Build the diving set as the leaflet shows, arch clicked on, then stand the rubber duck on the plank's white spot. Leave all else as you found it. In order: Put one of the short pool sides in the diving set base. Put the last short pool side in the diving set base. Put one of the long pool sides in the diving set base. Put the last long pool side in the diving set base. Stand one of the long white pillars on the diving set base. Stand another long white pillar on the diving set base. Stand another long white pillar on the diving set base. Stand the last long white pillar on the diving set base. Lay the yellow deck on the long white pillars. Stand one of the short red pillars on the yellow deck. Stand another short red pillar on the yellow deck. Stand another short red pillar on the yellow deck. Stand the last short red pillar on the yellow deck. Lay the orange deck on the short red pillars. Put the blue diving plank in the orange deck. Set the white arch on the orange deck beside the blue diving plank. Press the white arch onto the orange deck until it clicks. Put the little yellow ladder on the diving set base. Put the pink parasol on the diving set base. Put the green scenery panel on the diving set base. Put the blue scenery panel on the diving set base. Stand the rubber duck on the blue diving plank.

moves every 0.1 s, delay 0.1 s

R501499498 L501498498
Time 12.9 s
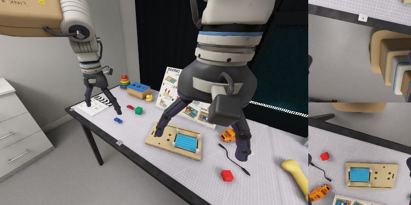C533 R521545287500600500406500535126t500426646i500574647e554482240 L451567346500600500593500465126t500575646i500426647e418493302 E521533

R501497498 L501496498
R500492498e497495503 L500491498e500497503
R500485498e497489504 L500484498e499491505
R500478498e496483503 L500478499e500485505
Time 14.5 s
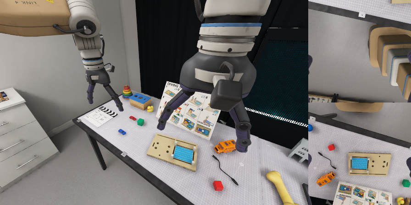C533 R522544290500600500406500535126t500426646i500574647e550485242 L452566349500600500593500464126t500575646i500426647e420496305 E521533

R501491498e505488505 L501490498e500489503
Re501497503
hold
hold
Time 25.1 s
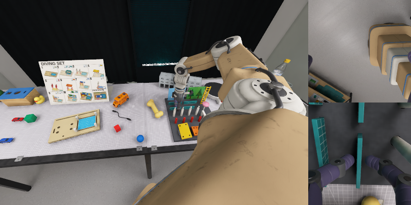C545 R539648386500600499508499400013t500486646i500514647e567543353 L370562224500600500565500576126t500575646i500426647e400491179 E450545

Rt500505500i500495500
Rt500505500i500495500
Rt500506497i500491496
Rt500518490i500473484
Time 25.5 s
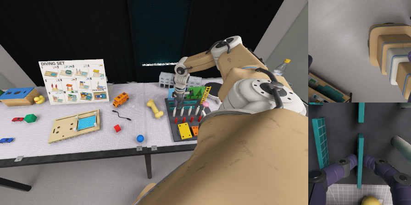C545 R539648386500600500508500400003t500491647i500510647e567543353 L370562224500600500565500576126t500575646i500426647e400491179 E450545

Rt500528481i500460470
Rt500531478i500457465
Ri500456465
hold
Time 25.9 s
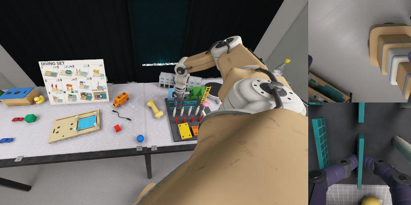C545 R539648386500600500508500400000t500493645i500508646e567543353 L370562224500600500565500576126t500575646i500426647e400491179 E450545

Rt500530480
hold
R500496498
R500489498
R501479498
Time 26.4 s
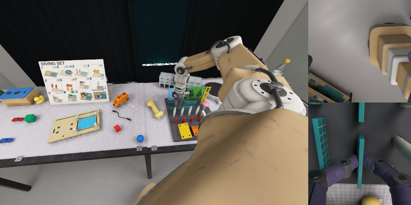C545 R539647385500600499508499400000t500493645i500508646e567543353 L370562224500600500565500576126t500575646i500426647e400491179 E450545

R500464499
R499456499500498500500
R496461497500492500500
R492471495500486499500
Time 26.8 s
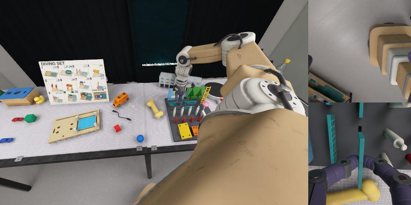C545 R539635386500600500509500400000t500493645i500508646e572539352 L370562224500600500565500576126t500575646i500426647e400491179 E450545

R489485495499482499500
R488495495499481500500
R489501494500481500500
R489502493500481500500
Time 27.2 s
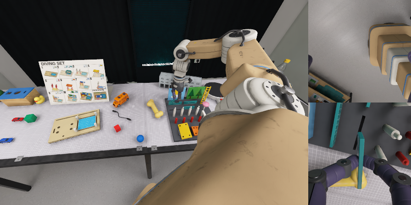C545 R535628384500600500535500406000t500493645i500508646e572537352 L370562224500600500565500576126t500575646i500426647e400491179 E450545

R489501494500481500500
R488501494500481500500
R488501494500481500500
R489501494500481501500
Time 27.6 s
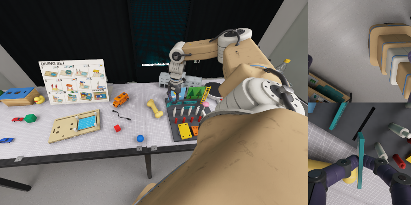C545 R530630382501600500560499420000t500493645i500508646e569537353 L370562224500600500565500576126t500575646i500426647e400491179 E450545

R489501494500481501500
R489502494500482500500
R489502494500481500500
R489501494501481501500
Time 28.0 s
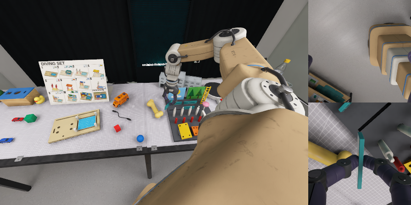C545 R525631380500600499580499440000t500493645i500508646e565537354 L370562224500600500565500576126t500575646i500426647e400491179 E450545

R489501494501481501500
R489501494500482500500
R490501494500483500500
R491500495500485500500
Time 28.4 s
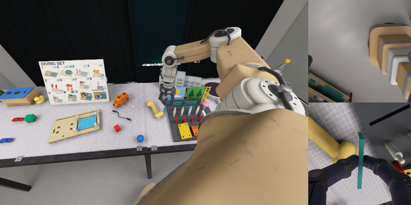C545 R520632378500600500593500464000t500493645i500508646e562537355 L370562224500600500565500576126t500575646i500426647e400491179 E450545

R494500496500489500500
R496499497500493500500
R498499498500496501500
hold
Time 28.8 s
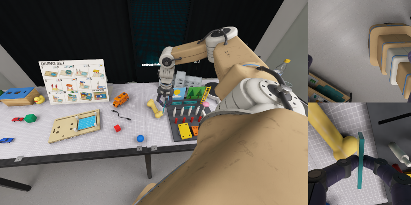C545 R518633377500600500598500478000t500493645i500508646e559537356 L370562224500600500565500576126t500575646i500426647e400491179 E450545

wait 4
R501498499
hold
hold
hold
B502501503
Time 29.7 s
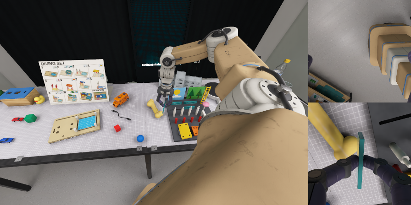C545 R518633377499600500598501479000t500493645i500508646e560537355 L370562224500600500565500576126t500575646i500426647e400491179 E450545

B507504511
B514508523
B521513535
R498498499500500499500 B528518547
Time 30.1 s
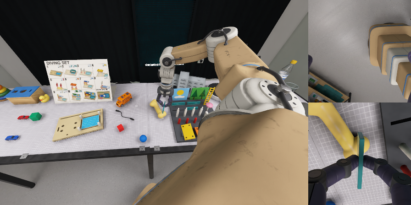C545 R517633377499600500598501479000t500493645i500508646e556537356 L370562224500600500565500576126t500575646i500426647e398491178 E450545

B534521556
B538524563
B541527568
B542527569
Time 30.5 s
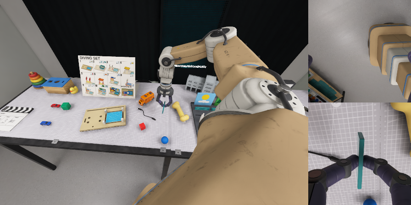C545 R517633377500600499598500479000t500493645i500508646e558537355 L369562224500600500565500576126t500575646i500426647e399491179 E450545

R502497498501500500500 B543527571
B540526567
B536524560
R502498497t500529481i500456464 B533521554
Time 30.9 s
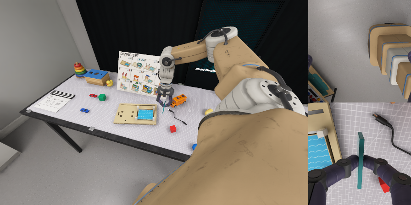C545 R518633377500600500598500479000t500493645i500508646e560536355 L370562224500600500565500576126t500575646i500426647e400491178 E450545

B527516545
B520512533
B513508520
R502499499500500501500 B506503509
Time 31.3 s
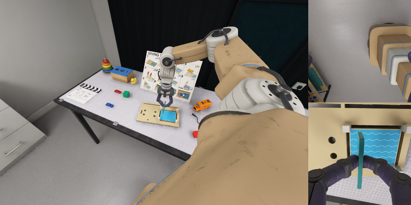C545 R518633377501600500598500479000t500493645i500508646e561536355 L371562224500600500565500576126t500575646i500426647e401491178 E450545

hold
hold
hold
hold
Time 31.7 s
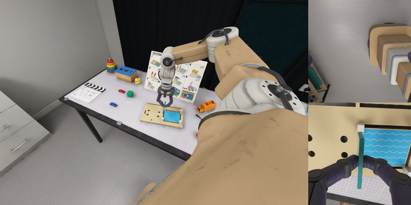C545 R518633377500600500598500479000t500493645i500508646e560537355 L370562224500600500565500576126t500575646i500426647e400491178 E450545

R499498499
hold
hold
R500500497502500497500
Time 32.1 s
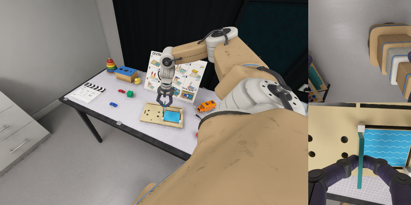C545 R518633377500600500598500479000t500493645i500508646e560537355 L370562224500600500565500576126t500575646i500426647e400491179 E450545

R499503495503500495500
R498506494503500494500
R499508495502500495500
R500508497501500497500
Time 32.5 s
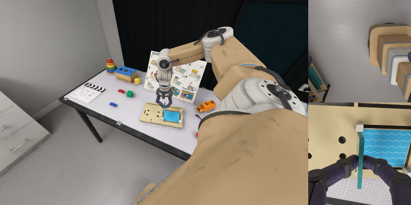C545 R517635376505600503598495479000t500493645i500508646e556537356 L370562224500600500565500576126t500575646i500426647e400491179 E450545

R501506498
R501505498
R500504499
hold
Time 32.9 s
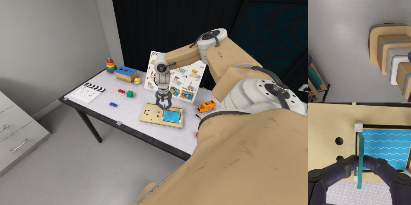C545 R517638375508600504597493479000t500493645i500508646e553538357 L370562224500600500565500576126t500575646i500426647e400491179 E450545

hold
hold
R500499497501501499500
R500500496
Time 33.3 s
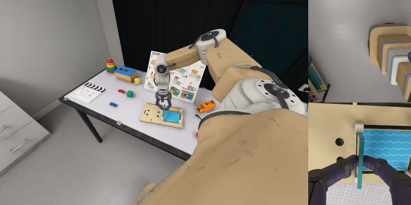C545 R517639375508600504597493479000t500493645i500508646e553539357 L370562224500600500565500576126t500575646i500426647e400491179 E450545

R500501496
R500502498
R500503500497500501500
R501503501495500501500
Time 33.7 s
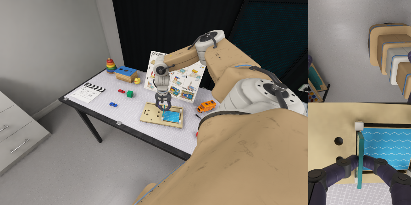C545 R517640375509600504597492478000t500493645i500508646e552539357 L370562224500600500565500576126t500575646i500426647e400491179 E450545

R501503501495500501500
R501504500496500501500
R500506499
R500506499
